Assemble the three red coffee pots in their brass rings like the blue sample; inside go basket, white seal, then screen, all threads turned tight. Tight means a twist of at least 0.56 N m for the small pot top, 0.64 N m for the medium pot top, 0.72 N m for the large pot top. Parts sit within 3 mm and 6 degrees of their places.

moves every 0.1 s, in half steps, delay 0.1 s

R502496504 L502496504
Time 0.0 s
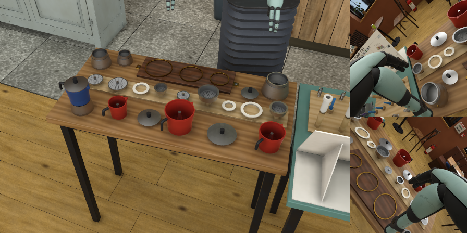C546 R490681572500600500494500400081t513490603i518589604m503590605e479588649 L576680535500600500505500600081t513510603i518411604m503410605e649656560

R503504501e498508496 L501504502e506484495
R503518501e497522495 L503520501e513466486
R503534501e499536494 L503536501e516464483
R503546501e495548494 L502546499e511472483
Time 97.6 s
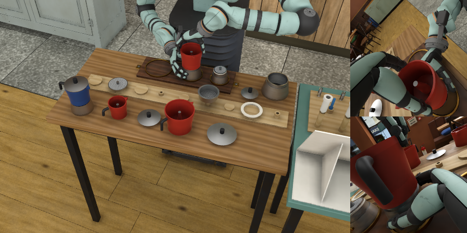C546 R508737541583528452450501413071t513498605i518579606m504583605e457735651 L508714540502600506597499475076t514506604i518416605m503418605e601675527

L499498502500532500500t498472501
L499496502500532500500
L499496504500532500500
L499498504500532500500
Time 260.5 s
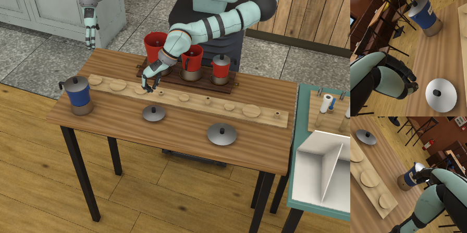C546 R419704545501600500498500400081t513478596i518601597m503602598e393656638 L478709495500600499592500540000t514464602i518452603m503453604e568655524

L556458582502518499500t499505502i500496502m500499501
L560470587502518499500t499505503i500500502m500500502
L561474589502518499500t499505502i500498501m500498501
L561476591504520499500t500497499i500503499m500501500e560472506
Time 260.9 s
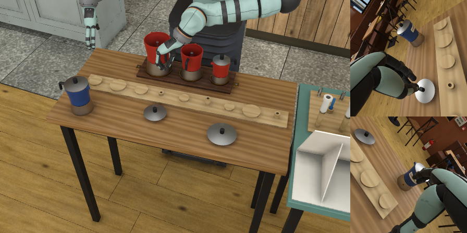C546 R419704545501600500498500400081t513478596i518601597m503602598e393656638 L489703511499600499596501529005t513469605i518450606m503451605e585649523

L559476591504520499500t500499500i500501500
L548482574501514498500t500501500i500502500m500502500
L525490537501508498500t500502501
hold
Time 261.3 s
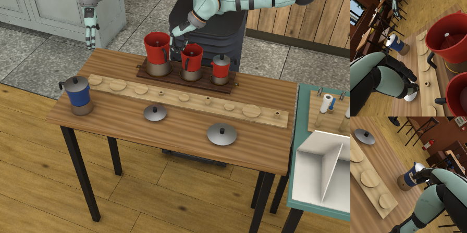C546 R419704545501600500498500400081t513478596i518601597m503602598e393656638 L499700525500600499598500519003t513469604i518452605m503453605e594644525

hold
L495478489500496500500t500501500i500499500m500498500
L484466473500490500500t500507500i500493500m500493500
L470494454500484500500t500512500i500488500m500488500
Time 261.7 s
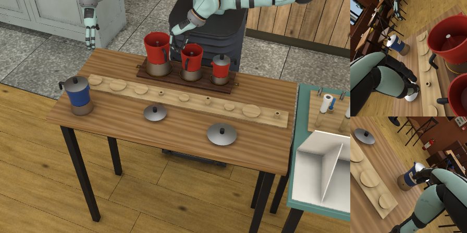C546 R419704545500600500498500400081t513478596i518601597m503602598e393656638 L495696521500600500597500524011t512472605i518449605m503449605e592642525

L461532434500480500500
L456554427501480502500
L456562427499478502500
L457564429498478501500
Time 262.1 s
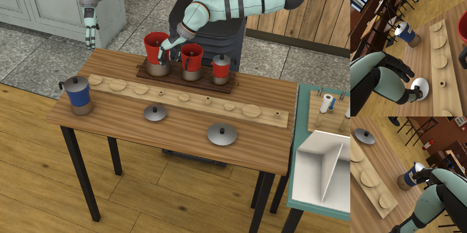C546 R419704545501600500498500400081t513478596i518601597m503602598e393656638 L487707507500600501593499537027t512480605i518441605m503441605e581650523

L460566432498478501500
L463566436496478501500
L465564443497480503500
L475562457497484503500
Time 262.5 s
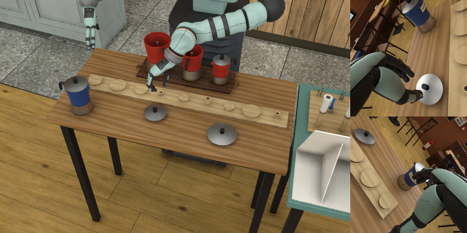C546 R419704545500600500498500400081t513478596i518601597m503602598e394656638 L478722493501600501586499551027t512481605i518441605m503441605e567661524

L486556473498486501500
L494532487
hold
hold
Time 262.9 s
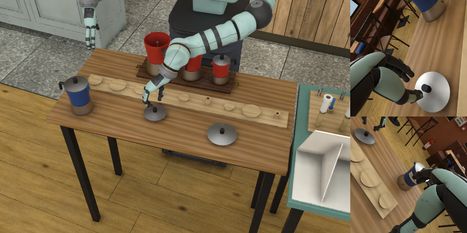C546 R419704545501600500498500400081t513478596i518601597m503602598e394656638 L475730488501600501583499556027t512481605i518441605m503441605e562666525

hold
L501520504498500501500
L502540506499500502500e491522505
L504542505499500502500
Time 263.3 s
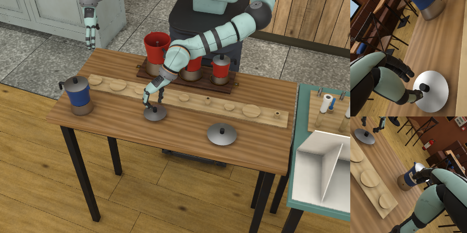C546 R419704545501600500498500400081t513478596i518601597m503602598e393656638 L475734489500600500583500556027t512481605i518441605m503441605e562669526

L503532503
L502516501
hold
hold
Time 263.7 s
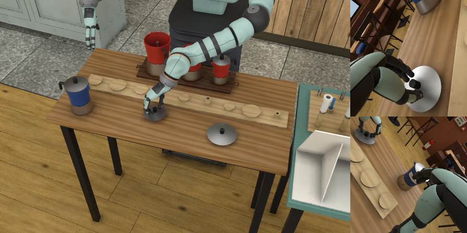C546 R419704545501600500498500400081t513478596i518601597m503602598e393656638 L475739489500600500583501556027t512481605i518441605m503441605e561672526

Lt500496500i500502500m500502500
Lt500494500i500504500m500505500
Lt500494500i500504500
Lt500495500i500504500m500505500
Lt500495500i500504500m500505500
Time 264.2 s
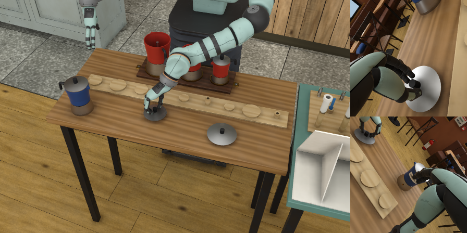C546 R419704545501600500498500400081t513478596i518601597m503602598e393656638 L475739489500600499583501556018t513475605i518444605m503445605e561672526

Lt500495500i500505500m500505500
Lt500495500i500505500m500505500
Lt500499499i500501500m500502500
Lt500495498i500502499m500500499
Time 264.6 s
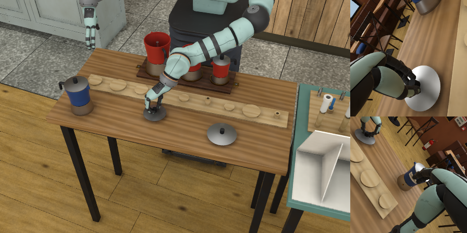C546 R419704545501600500498500400081t513478596i518601597m503602598e393656638 L475739489500600499583501556010t513472605i518448606m503451605e561672526

Lt501492497i500504498m500500499
L503494503
L503474503500502500500m500502499
L503452503500504500500i499505499
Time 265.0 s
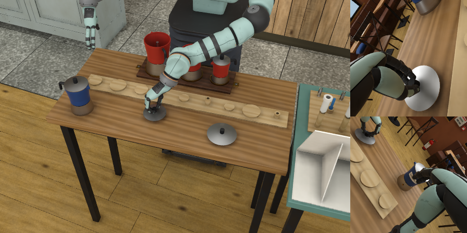C546 R419704545501600500498500400081t513478596i518601597m503602598e393656638 L475737489500600499583501555009t513470604i518448605m503450605e561670526

L506430507500508500500
L510414512500514500500
L516408520500516500500t501493498i500506498
L521408531500518500500
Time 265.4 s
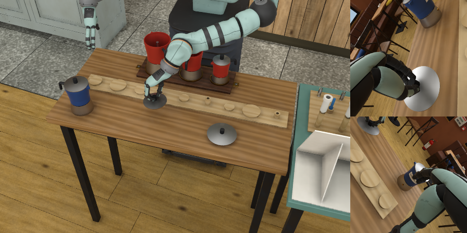C546 R419704545501600500498500400081t513478596i518601597m503602598e393656638 L477718492499600499589501546008t513470604i518449605m503450605e567661524

L532414547500518500500e546446493
L540426561502518499500t500493498e553448495
L548446574502518499500e558460498
L552462581502520499500e563472501
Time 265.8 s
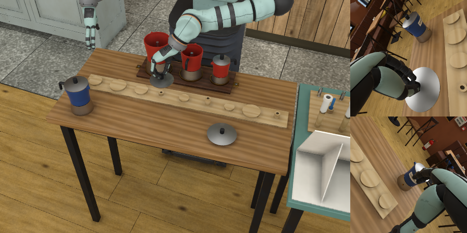C546 R419704545501600500498500400081t513478596i518601597m503602598e393656638 L486705506499600498594501534007t513470604i518450604m503449605e579650523

L555470584502520499500i499502499m501505498e559476504
L558478586502518499500
L556480586502518499500
L555482584504518499500
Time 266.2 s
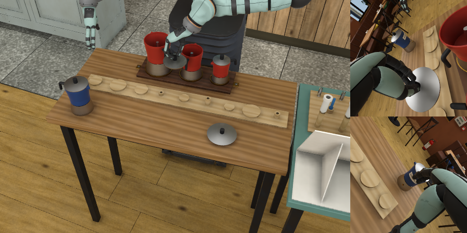C546 R419704545501600500498500400081t513478596i518601597m503602598e393656638 L498700524498600498598502520008t513470604i518450604m503449605e593645524

L555486582504518499500
L551492577502516499500
L540506561501514498500
L530518546501512498500
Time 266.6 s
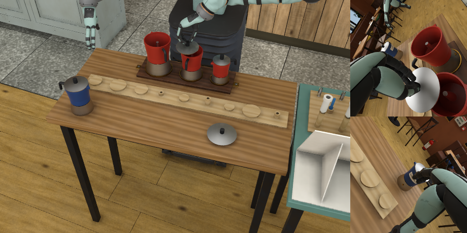C546 R419704545501600500498500400081t513478596i518601597m503602598e393656638 L507699538499600499599501510007t514470604i517451604m504449605e602643526

L517514524
L507502509
L503498503502500499500
hold
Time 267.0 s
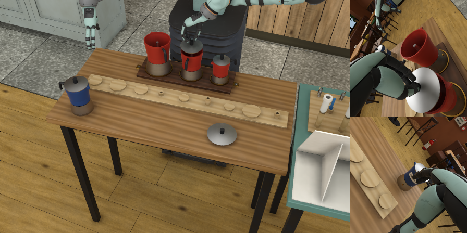C546 R419704545501600500498500400081t513478596i518601597m503602598e393656638 L509701541499600500600501507007t514470604i517451604m504449605e603644526

L502498501500500500500
L504506505494500500500
L505516509487500499500
L504520507t498494498
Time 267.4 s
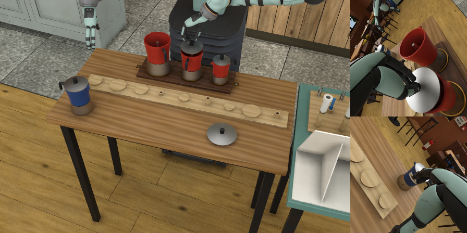C546 R419704545501600500498500400081t513478596i518601597m503602598e393656638 L509704542500600494600501507007t514470604i517451604m504449605e602646526

L504520505i500500501
L503512503
Lt498495498
Lt498496499i500499500
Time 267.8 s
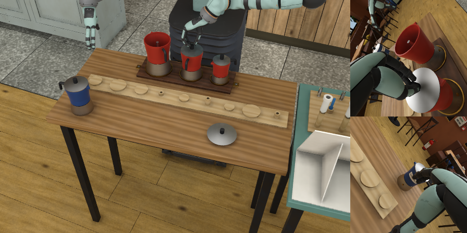C546 R419704545501600500498500400081t513478596i518601597m503602598e393656638 L509707542500600494600501507007t513470604i517451605m504449605e602648526

L501498502498500501500
Lt498496499i500501499m500504498
Lt499498499i500501500m500503499
hold
Lt499497499
L504498499
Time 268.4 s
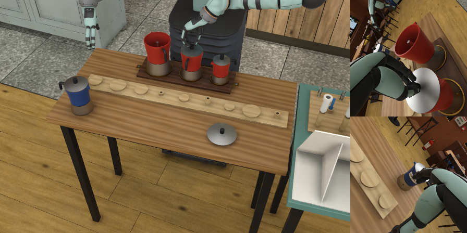C546 R419704545501600500498500400081t513478596i518601597m503602598e393656638 L509707542500600493600501507008t513471604i517451605m503449605e602648526

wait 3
Lt500499500m500502500
Lt500501500m500501500
Li500499500m500499500
Lt500502500i500498500m500498500
Lt500502500i500497500m500497500
Lt500503500i500496500m500497500
Lt500508500i500491500m500492500
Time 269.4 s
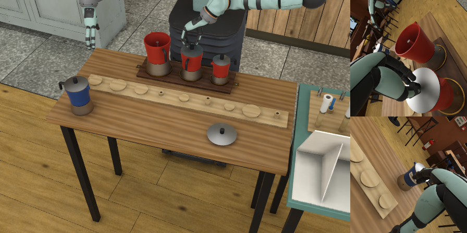C546 R419704545501600500498500400081t513478596i518601597m503602598e393656638 L509707542500600493600501507013t513473604i517449605m503446606e602648526

Lt500508500m500494500
hold
hold
hold
